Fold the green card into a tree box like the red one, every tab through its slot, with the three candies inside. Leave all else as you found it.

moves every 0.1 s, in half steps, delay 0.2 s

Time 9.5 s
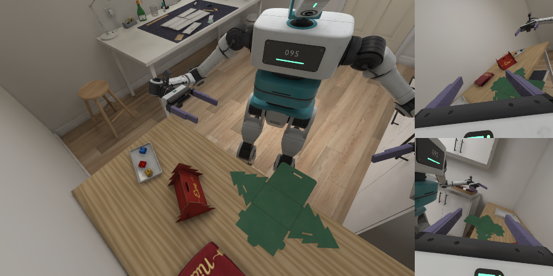C551 R486628386583507445447483417128e468653481 L613625313403507478482539590128e688646397

hold
hold
hold
hold
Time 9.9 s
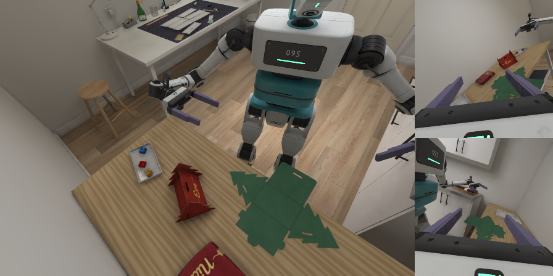C551 R487628384584507447449483416128e467653478 L615625313403507476480539590128e689646400

R483508498510512503500 L496506495505500494500
R463518497519524503500 L490514488514502487500
R445526499522528505500 L488518485514502485500
R432530497522528505500 L487518482514500485500
R428532497522528505500 L485520481514500485500
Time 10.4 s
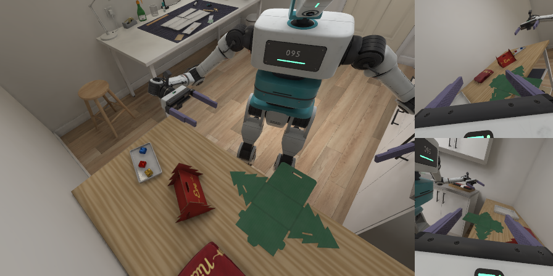C551 R483630384579512440442488420128e466651482 L614627312404513477483535592128e691643398

R428532499522526505500 L481522479514502485500
R428532501522528505500 L481524477514502485500
R426532500522528505460 L481524477515500483500
R426532500522528505460 L482524477515500483500
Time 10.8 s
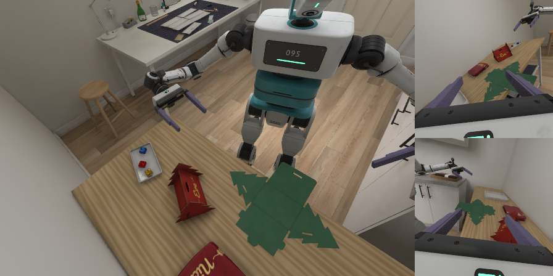C551 R468637383565526429426498432128e464646489 L611631308405526480487527596128e694634391

R428532501522528505460 L482522477514502485500
R428534501524528506500 L483522476514502485500
R427532503523528507500 L485524477514500485500
R427532503521528506460 L484524478514500485500
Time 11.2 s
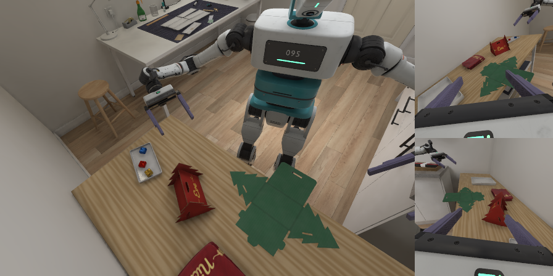C551 R451644383548541422414505450128e461641493 L607636303409539485491517598128e695624382

R428532504522528505460 L482524477514500485500
R428532506522528505460 L482522477514500485500
R426532505522528505460 L483524480513500484460
R428532506522528505466 L487534491507500481460
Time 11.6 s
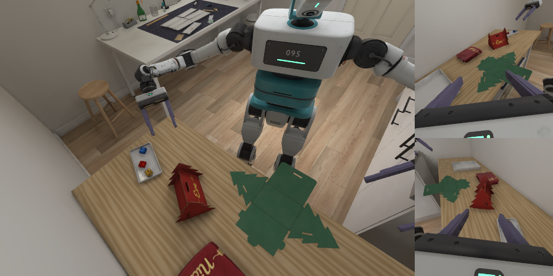C551 R436651384530556423405509470088e458634495 L603641298414550491493506600128e689622372

R428532506522528505500e480466487 L491544504505500478460
R429534507522528505500e481470484 L494550512503500477460
R429536507523528507500e481472479 L495552513500500478460
R433542508523528507500 L495554513500500478460
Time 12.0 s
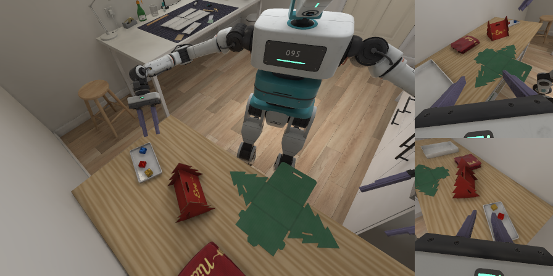C551 R419658385512569429401509492044e453626494 L600649296422562495494500600100e683623366

R439548509522528505500 L495552513501500476460
R449556508522528505500 L496546512500500478460
R461560507520524506500 L500538509501500480478
R478550504512514504500 L500532509503500481500
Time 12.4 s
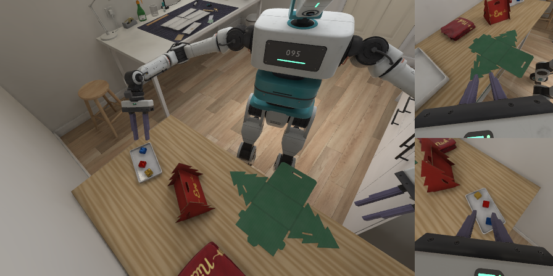C551 R405667387495581441401504514044e450622488 L599660299434575496494500600022e682623365

R490536502504506502500 L501524507502500483500
R497520501 L501514503501500489500
hold
hold
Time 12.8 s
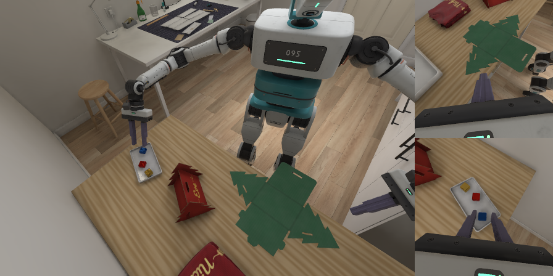C551 R399678388487586450403500526044e450625483 L599668301446584497494500600000e679624362

hold
R503524495500488500500
R505548491500478500500
R503548490
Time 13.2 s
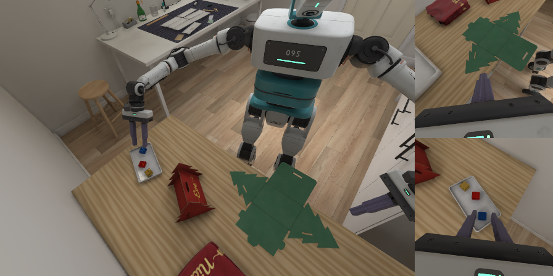C551 R399679388487586450403500525044e450626483 L599668301447585497494499600000e679624362

R501530494500496500500
R501514498
hold
hold
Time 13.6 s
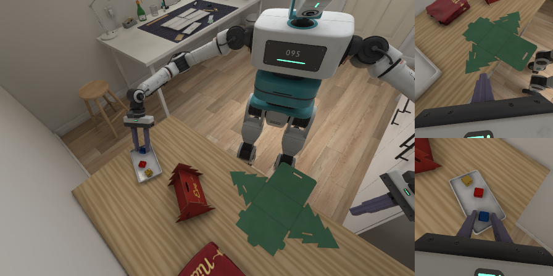C551 R400688386492586449401500516044e451630480 L599668301447585497494499600000e679624362

R500500500500500500483
hold
hold
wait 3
R500498500
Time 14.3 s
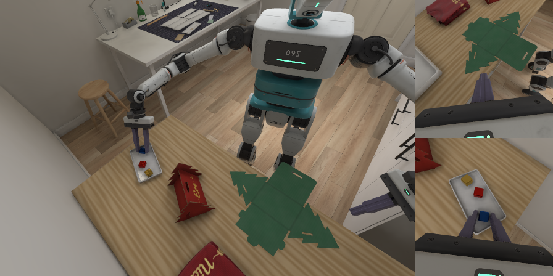C551 R400688386492586449401500516038e451630480 L599668301447585497494499600000e679624362

R500486500500500500496
R500470500
R500454500
R500446500
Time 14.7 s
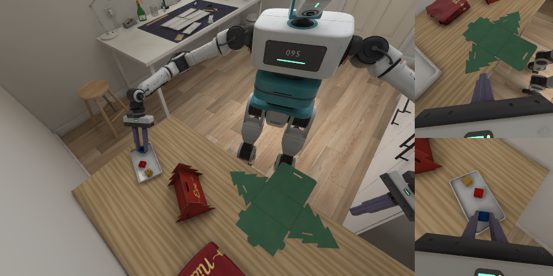C551 R400686386492586449401500516029e451630480 L599668301447585497494499600000e679624362

R500462500
hold
hold
hold
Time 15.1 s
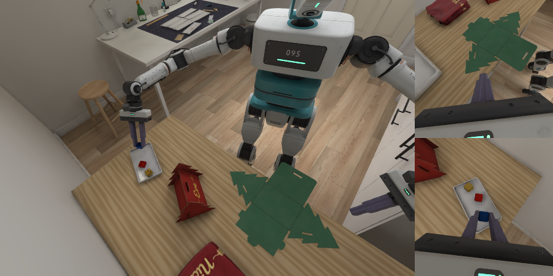C551 R400677386492586449401500516029e450626481 L599668301447585497494499600000e679624362

R534480481500498500505
R570460464500496500500e499498502
R584450460502494501500
R582448459500494500500
R579446460498494499500 L499500502
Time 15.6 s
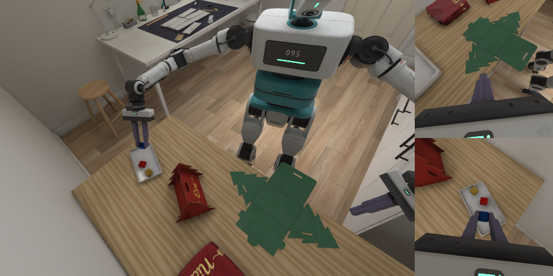C551 R407673382492586449401500515029e449625481 L599668301447585497494499600000e679624362

R579446460499494497500
R579446460501494498500
R577444459500494500500
R579446460498494499500
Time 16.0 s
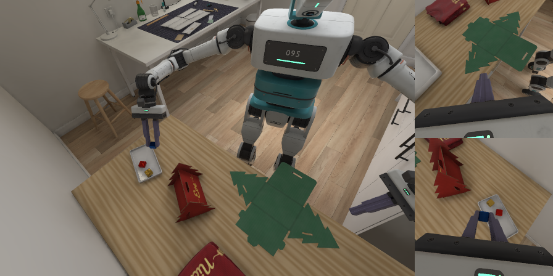C551 R422663375494586449401499511029e449625477 L599668301447585497494499600000e679624362

R581450460499494497500
R584458458501494498500
R588468455500494500500
R591480454e515516431
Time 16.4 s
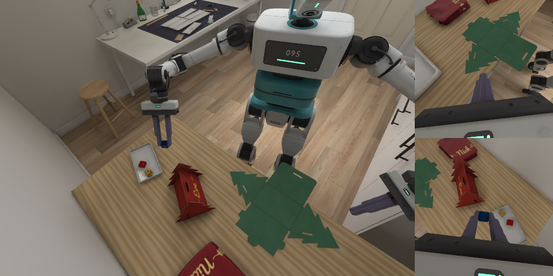C551 R442650365496586449400500507029e448626467 L599668301447585497494500600000e679624362

R591492454500496500500e519518431
R592498452500494500500e522514430
R592500452498494499500e526514432
R592502452498494499500
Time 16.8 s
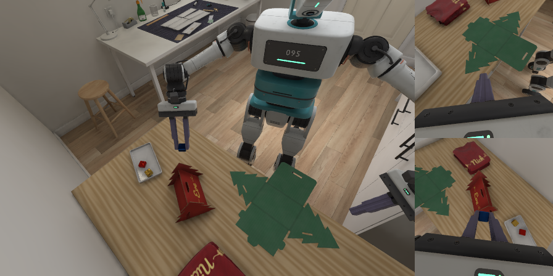C551 R462645355498586449400500504029e451628451 L599668301447585497494500600000e679624362

R592506455500494500500
R591512454500494500500
R589518453498494499500
R588528455
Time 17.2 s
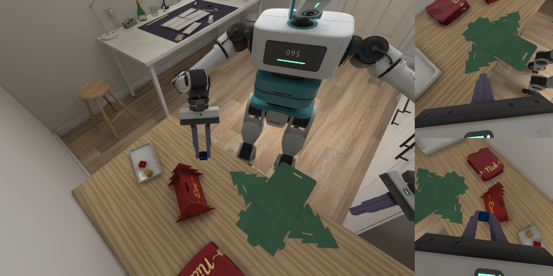C551 R482646345500586449400499499029e457630436 L599668301447585497494499600000e679624362

R588532455498496499500
R587534457500494500500
R587536457500494500500
R587536457498494499500
